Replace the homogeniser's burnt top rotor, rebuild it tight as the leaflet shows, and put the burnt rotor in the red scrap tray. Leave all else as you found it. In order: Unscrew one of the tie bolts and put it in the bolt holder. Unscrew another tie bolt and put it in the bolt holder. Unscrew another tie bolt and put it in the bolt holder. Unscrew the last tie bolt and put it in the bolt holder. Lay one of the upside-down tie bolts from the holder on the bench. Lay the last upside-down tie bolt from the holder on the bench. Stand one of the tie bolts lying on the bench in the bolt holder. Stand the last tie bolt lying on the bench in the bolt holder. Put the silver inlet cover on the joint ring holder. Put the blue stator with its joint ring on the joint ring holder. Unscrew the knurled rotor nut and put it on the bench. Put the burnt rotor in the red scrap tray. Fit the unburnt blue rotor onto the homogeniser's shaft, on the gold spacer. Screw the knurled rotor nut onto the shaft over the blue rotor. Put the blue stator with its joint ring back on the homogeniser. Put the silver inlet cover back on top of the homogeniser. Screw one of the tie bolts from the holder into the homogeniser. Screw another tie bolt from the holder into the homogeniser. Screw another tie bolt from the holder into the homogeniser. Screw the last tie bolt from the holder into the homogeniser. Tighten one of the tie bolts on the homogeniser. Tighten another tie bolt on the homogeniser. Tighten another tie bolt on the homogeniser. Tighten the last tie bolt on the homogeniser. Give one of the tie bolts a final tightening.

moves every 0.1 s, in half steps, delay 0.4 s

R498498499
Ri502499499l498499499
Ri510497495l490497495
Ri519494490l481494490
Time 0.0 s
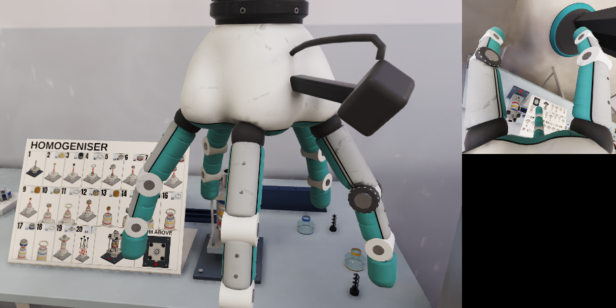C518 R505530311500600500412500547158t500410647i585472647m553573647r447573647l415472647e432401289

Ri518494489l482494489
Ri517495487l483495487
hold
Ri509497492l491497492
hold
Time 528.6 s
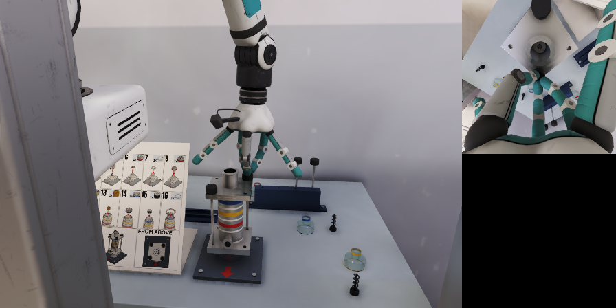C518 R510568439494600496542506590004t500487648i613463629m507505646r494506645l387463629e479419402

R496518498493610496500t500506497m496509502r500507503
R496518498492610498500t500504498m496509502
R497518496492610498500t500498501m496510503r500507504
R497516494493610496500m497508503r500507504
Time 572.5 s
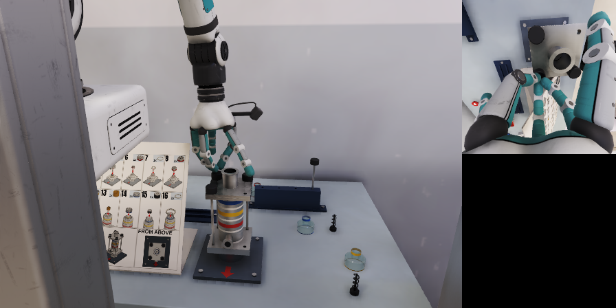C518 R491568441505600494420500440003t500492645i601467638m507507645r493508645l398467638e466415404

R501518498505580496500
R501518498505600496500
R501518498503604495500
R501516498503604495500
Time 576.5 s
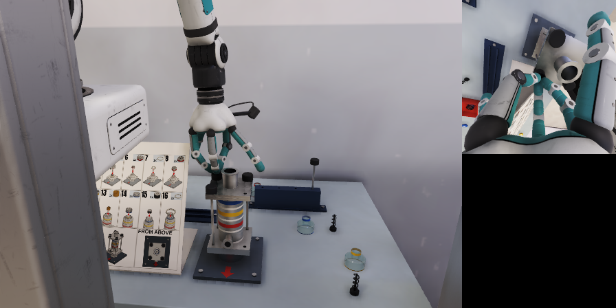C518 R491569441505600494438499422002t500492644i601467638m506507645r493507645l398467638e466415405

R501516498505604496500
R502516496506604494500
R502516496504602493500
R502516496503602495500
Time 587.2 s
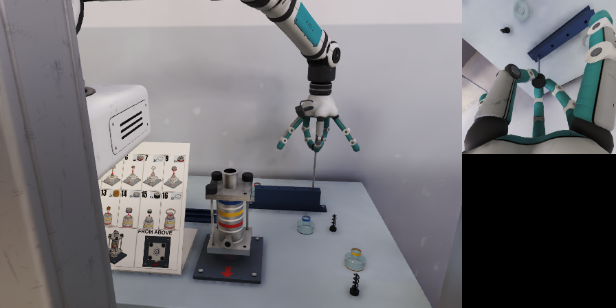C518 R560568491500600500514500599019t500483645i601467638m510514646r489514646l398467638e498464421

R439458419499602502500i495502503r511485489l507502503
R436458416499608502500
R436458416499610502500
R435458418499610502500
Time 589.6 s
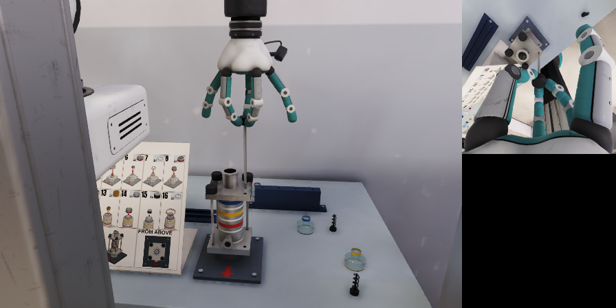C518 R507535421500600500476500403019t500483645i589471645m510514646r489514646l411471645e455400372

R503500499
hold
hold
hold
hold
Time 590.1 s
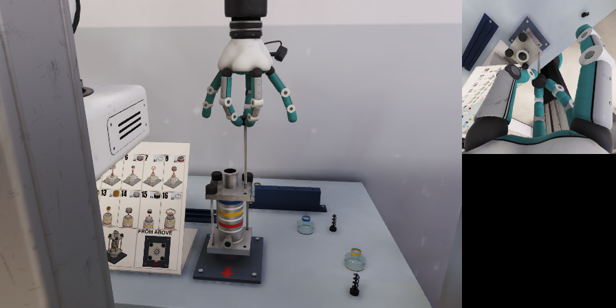C518 R507535421500600500476500403019t500483645i589471645m510514646r489514646l411471645e456400372

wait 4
R500508500499500502500
R501518503498500504500m490484489r510483488
R502520501
R502514501
R499508497
hold
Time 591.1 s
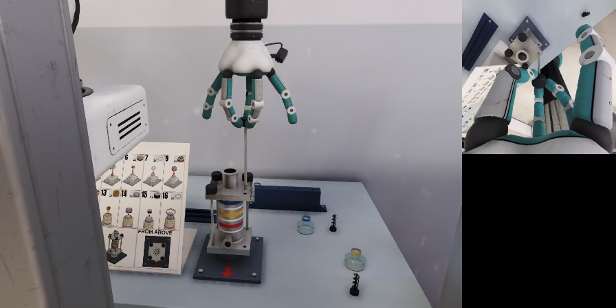C518 R507537421499600499476498403019t500483645i589471645m510514646r489514646l411471645e458400374

hold
hold
R500522500
R501550498
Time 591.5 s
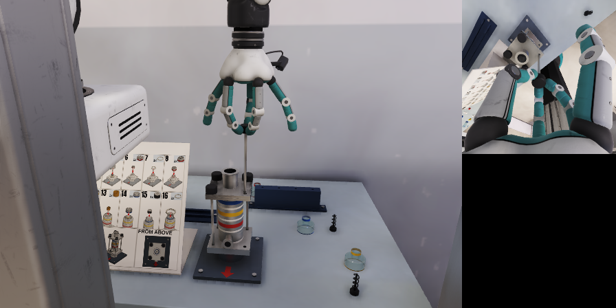C518 R508539421498600499476498403019t500483645i589471645m510514646r489514646l411471645e459401375

R501572498
R501584498
R499590497
R499586497
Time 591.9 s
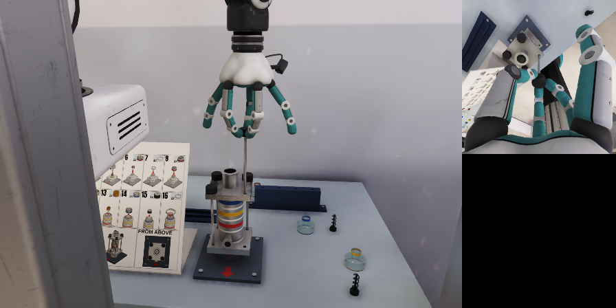C518 R507544421498600499476498403019t500483645i589471645m510514646r489514646l411471645e462402378

R499570497
R499552497
R499534497
R498522499
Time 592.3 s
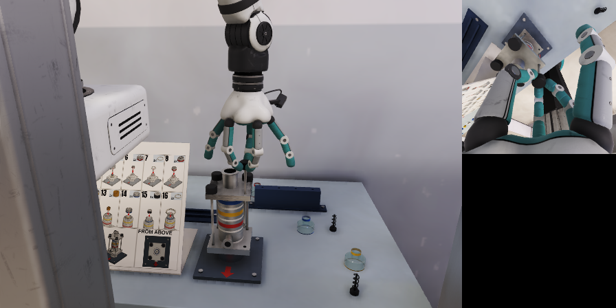C518 R508563421498600498476498403019t500483645i589471645m510514646r489514646l411471645e474410389

R498510499
hold
R500500500t500521487m489483488r511481487
hold
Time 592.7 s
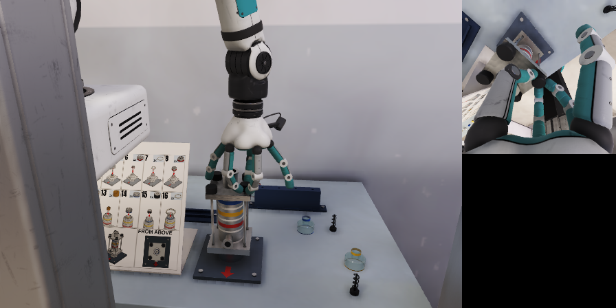C518 R508572421498600498476498403019t500483645i589471645m510514646r489514646l411471645e480416395

Rt500516490m491486491r509485490
Rt500506497m497495497r503495497
Rt500499500m501500500r500501500
hold
Rt500499500m501500500r499500500
Rm500500499r499500500
Rt500497500i503499499m502503500r498502500l497499499
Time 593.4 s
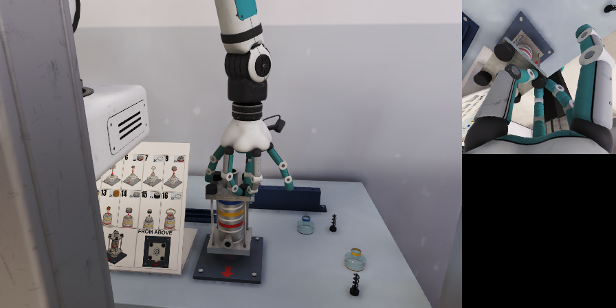C518 R508572421498600499476498403021t500482645i589471645m511515646r489515646l411471645e480416395

Rt500493500i510497495m504505499r497505499l490497495
Rt500494501i516495491m504505500r497505500l487496493
Ri515495490r498503500l487496492
R499496497i512496491m501501501l488496492
R499482497i509497493l490497492
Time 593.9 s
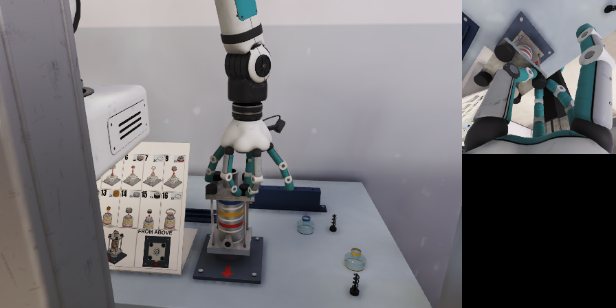C518 R508572421498600499476498403028t500478645i592470644m513518646r487518646l408470643e480416395

R499468497501500498500i506498495l493498494
R499454497
R497450496503500499500l498499498
R498466499i501500499
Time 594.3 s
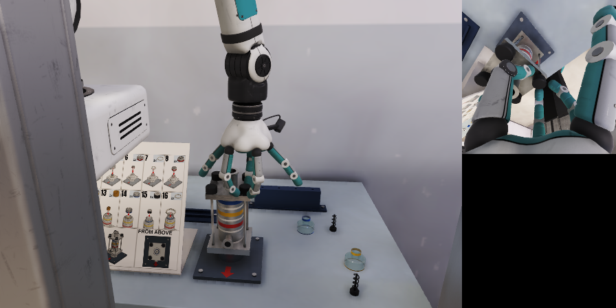C518 R508571421498600499476498403036t500474646i609465632m515521646r485521646l391464633e479415394

R498488499501500498500
Rl496499496
R501500498
R501500498500494500500t500501500m499499500r500499500
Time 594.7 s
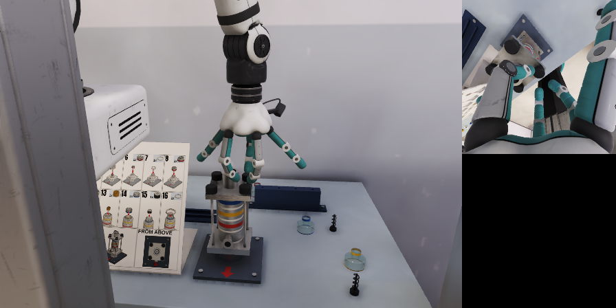C518 R507562421500600500476500403036t500474646i612464630m515521647r485521646l391465633e473410388

R499500497500466500500t500505500m497496500r503496500
R499498497502434501500t500508500m495493500r505494500
R499498497502412501500t500510500m494491500r506492500
R501498498502402501500t500511500m493491500r507491500
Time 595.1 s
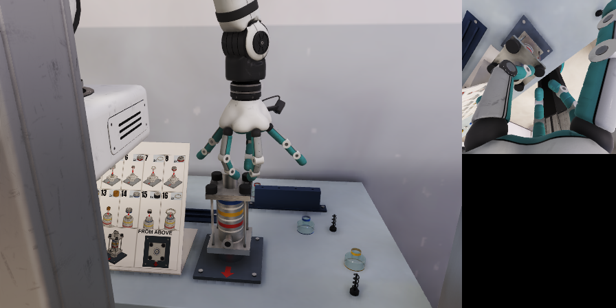C518 R508562421500600500478500402035t500475646i613464629m515521647r485521646l391465633e473409388

R501500498502398501500t500502499m498498499r501498499
R499500497503398499500t500501500m499499499r500499500
R499498497503398499500t500502500m498497500r501498500
R499498497503398499500
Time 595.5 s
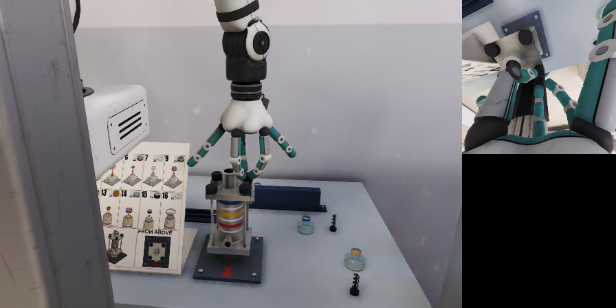C518 R508562421499600501536501407015t500486647i613464629m509512647r490513647l391465633e473409388

R501498498503398499500t500501500m499499500
R499500497503398499500t500504498i498500502m498497498r502497498l497499498
R499500497503398499500t500501500i500499500m499499500r502498500l496499496
R499500497504398497500t500502499i499500501m498498499r502499499l497499497
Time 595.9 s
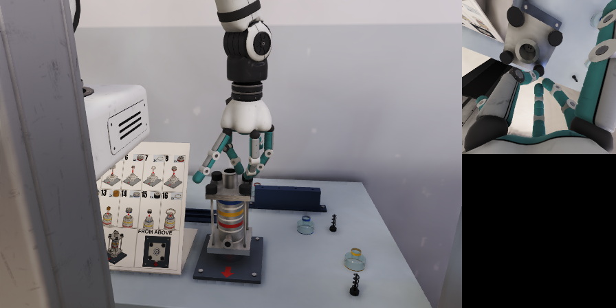C518 R508562421499600502590502457009t500488647i613464629m507510647r492511647l391465633e474409388

R500498500504398497500i498501502m498498499r502498499l502501502
R500498500504398497500t500499501i501500499m499500500r501499500l499499499
R499498497504398497500i501500499
R499500497504398497500l498499498
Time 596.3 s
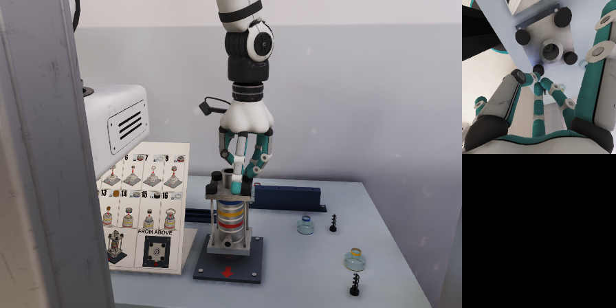C518 R508562421498600503595501531005t500490646i612463630m507508647r493509647l388464630e474409388

R499498497504398497500
R501498498504398497500
R501498498505398496500
R499500497505398496500
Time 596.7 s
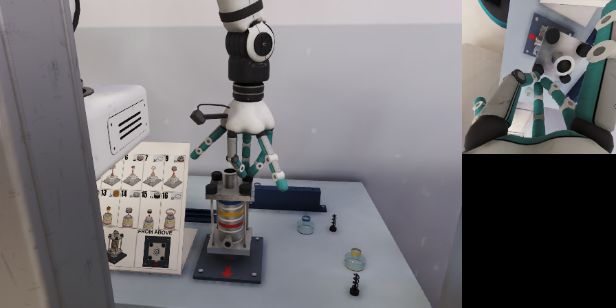C518 R508562421497600504548498588006t500489647i612464630m507508647r492509647l388463630e474409387

R499500497505400496500
R499498497505400496500
R499498497505398496500
R499498497505398496500
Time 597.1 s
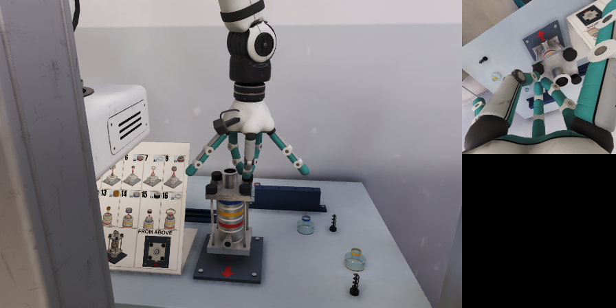C518 R508562421497600505475495597006t500489647i613464629m507508647r493509647l387463629e474409387

R499500497505398496500
R500500500505398496500
R500502500506404497500
R499504497506414497500
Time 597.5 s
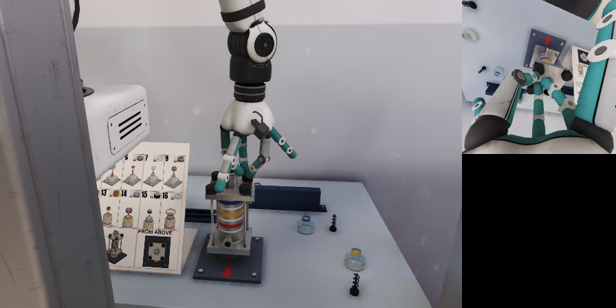C518 R508562421496600505421494561006t500489647i613464629m507508647r493509647l387463629e475409387

R499516497505440496500
R499528497502472496500
R498532499500492500500
R500532500500502500500
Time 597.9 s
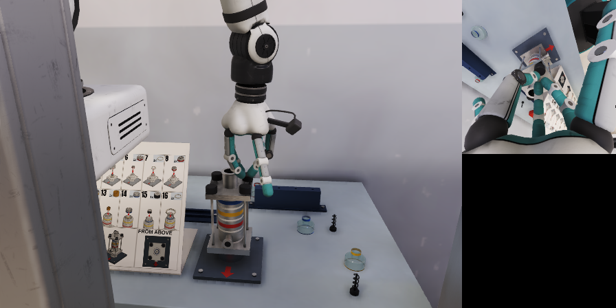C518 R508563421495600506401496486006t500489647i613464629m507508647r493509647l387463629e475410387

R501522498499536502500
R501522498497578505500m500502501
R500522500496602507500r502499499
R500522500494608508500t500501500m500503501
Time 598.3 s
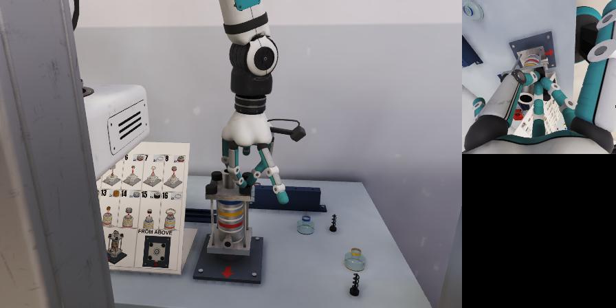C518 R507568421495600506403497474005t500489647i613464629m506507646r492509647l387463629e479413390

R498520499494610508500r502498499
R498520499494610508500
R498520499494610508500m498503501r501496499
R498520499494610508500t500499501m498503502
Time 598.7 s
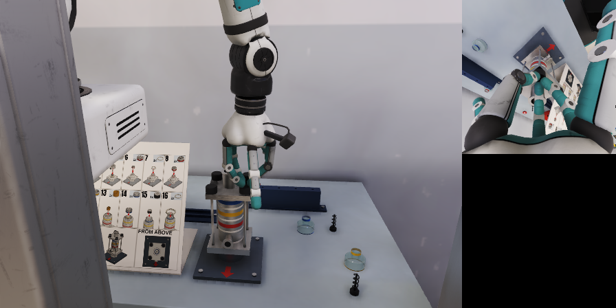C518 R508568421495600507408493538006t500490646i613464629m507507646r493510647l387463629e479413390

R496520500494608508500m497503502r500495499
R496520500495608509500r500494499
R497520501495610509500r500494499
R497520501494610508500m497505501r500494499
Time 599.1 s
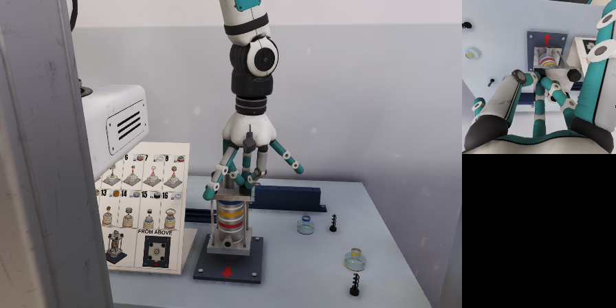C518 R508568420496600506464492593006t500490646i613464629m508507646r495511647l387463629e479413390

R497520501494610508500
R497520501494610508500m498505501r499494499
R497522501495608509500m499503500
R496520500495608509500t500502499m499502500
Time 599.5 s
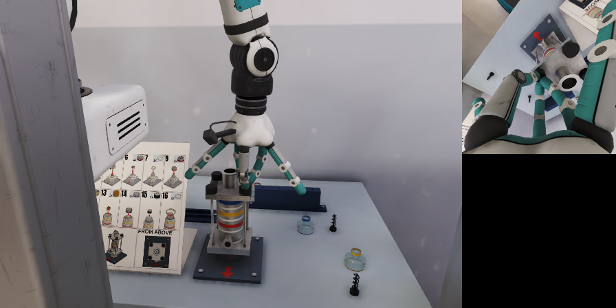C518 R508568420496600507541496591005t500489647i613464629m507506647r495510647l387463629e479413390

R496520500495610509500
R496520500495610509500t500504498
R495520502495610509500
R495520502495610509500t500506497r500498500
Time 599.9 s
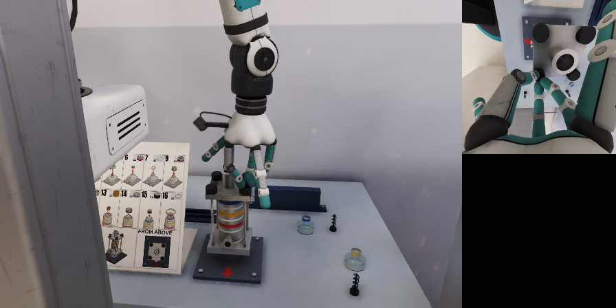C518 R508568420496600507594502535006t500487648i613464629m507507646r494508646l387463629e479413390

R494520503495608509500
R495520504495608509500t500507496m500503501
R497520505494610508500t500508496m500503502r501499501
R497520505494610508500m500504502r501500501
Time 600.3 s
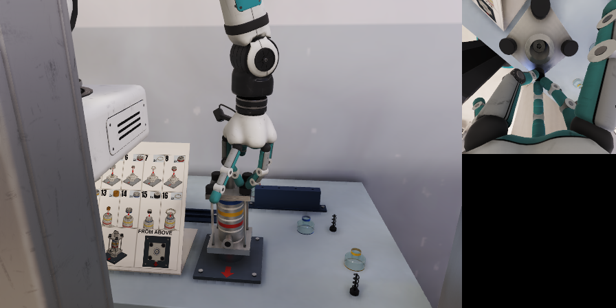C518 R508568420496600507594506466005t500486648i613464629m506506646r493506646l387463629e479413390

R499520506496610507500t500509496
R500520504496610507500m500504503
R502520505496610507500t500509495m500504503r501500501
R502520505496608507500t500510495m500504503
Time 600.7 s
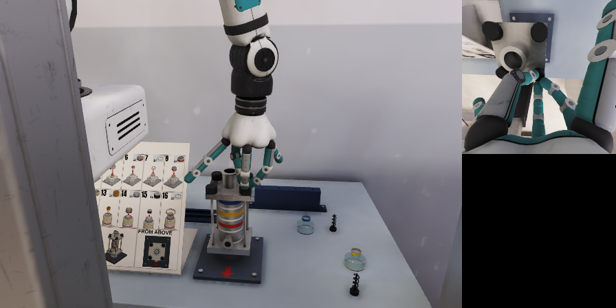C518 R508568420495600505533507406005t500487648i613464629m506507645r493507646l387463629e479413390

R501520503496608507500t500509495m500505503r502500500
R501520503495590504500
R501520503498548504500
R501520503499516502500m501504503r503499499
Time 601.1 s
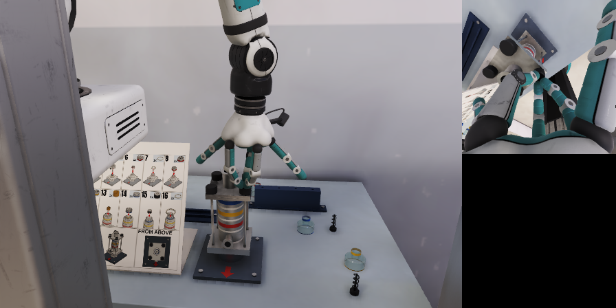C518 R507568420495600506455503411005t500489647i613464629m506507646r493508647l387463629e479413390

hold
Rt500507496m502504503r504498498
hold
R502514501
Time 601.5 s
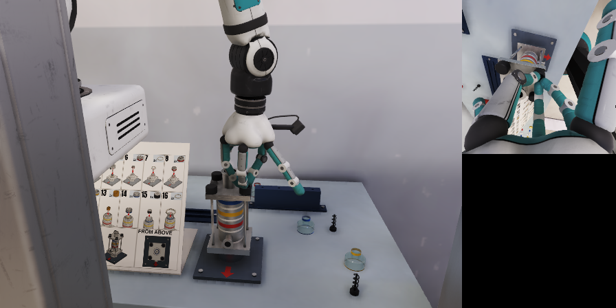C518 R507568420495600506423500436005t500490646i613464629m505508646r492509648l387463629e479413390

R500502500m503505504
R501494503503480499500t500498501r505498498
R500494500505438496500t500495503r503499499
R499498497506406494500r501500499
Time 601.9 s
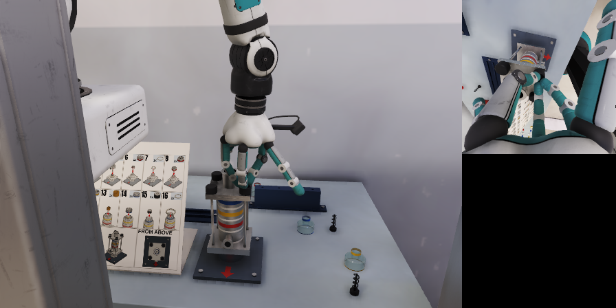C518 R507568420495600506423500436001t500494644i613464629m505508646r492509647l387463629e479413390

R499500497506394494500t500497502m500499500
R500498500506394494500m498496497
R500498500506394492500
R499500497506392492500m499498498
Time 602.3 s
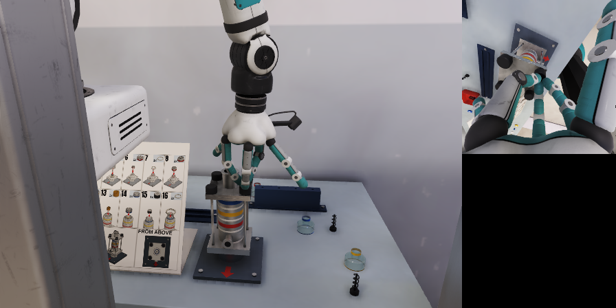C518 R508567421495600506454503411007t500491646i613464629m508513650r494508647l387463629e478412389

R499500497506392494500m499499499
R499500497506392494500m499499499
R499500497506392494500
R499500497506394494500
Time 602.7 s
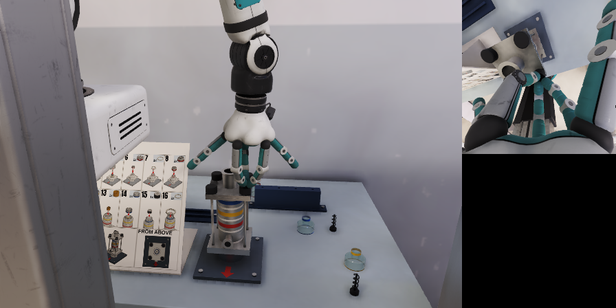C518 R508567421495600506521507402006t500490647i613464629m507510648r493508646l387463629e478412389

R500498500506394494500
R500498500506392492500
R498500499506392492500
R499500497504394493500
